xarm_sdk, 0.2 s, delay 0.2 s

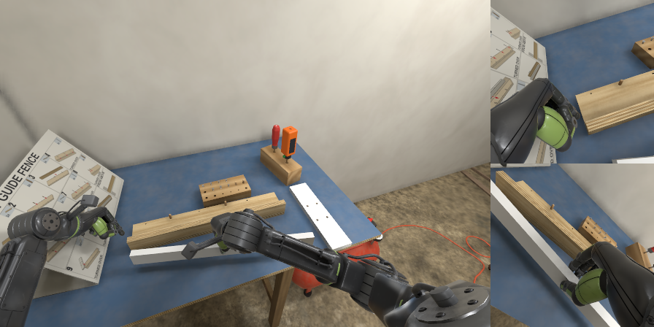R 440 -146 877, 1 -1 -100, 100 -6 1, 9, tips 21 34 123, 21 61 126, 3 56 125, -12 52 121, -27 55 109. L 618 106 869, -17 -41 -90, -98 13 13, 0, tips 21 -44 80, 17 -47 124, 6 -44 75, -10 -40 66, -22 -38 59. Base. Camera 100 -40 1448, 69 -35 -63, -45 -89 0
right.set_servo_cartesian([439.6, -145.6, 876.8, 179.5, 0.3, 86.5])
right.set_gripper_position(84)
right.move_thumb(20.6, 34.3, 123.0)
right.move_index(20.8, 61.1, 125.6)
right.move_middle(3.5, 56.4, 124.8)
right.move_ring(-11.7, 52.4, 120.8)
right.move_little(-27.2, 54.7, 109.4)
left.set_servo_cartesian([618.1, 105.9, 868.9, 171.5, -25.1, -93.6])
left.set_gripper_position(0)
left.move_thumb(21.3, -44.3, 80.3)
left.move_index(17.4, -46.8, 124.2)
left.move_middle(6.1, -43.6, 74.7)
left.move_ring(-9.8, -40.2, 66.4)
left.move_little(-22.3, -38.5, 59.4)
base.move(0.0, 0.0, 0.0)

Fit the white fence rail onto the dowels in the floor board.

right.set_servo_cartesian([515.6, -151.1, 907.1, 179.7, 0.3, 91.4])
right.set_gripper_position(0)
right.move_thumb(20.3, 83.4, 88.5)
right.move_index(18.8, 25.6, 106.1)
right.move_middle(4.9, 39.8, 115.5)
right.move_ring(-11.1, 47.6, 118.6)
left.set_servo_cartesian([618.7, 106.1, 868.7, 171.4, -25.0, -93.6])
left.move_thumb(21.7, -44.4, 80.0)
left.move_index(17.6, -47.9, 125.0)
left.move_middle(6.1, -43.0, 74.9)
left.move_ring(-9.9, -40.3, 66.7)
left.move_little(-21.8, -38.4, 60.1)
base.move(0.2, 0.0, 0.0)
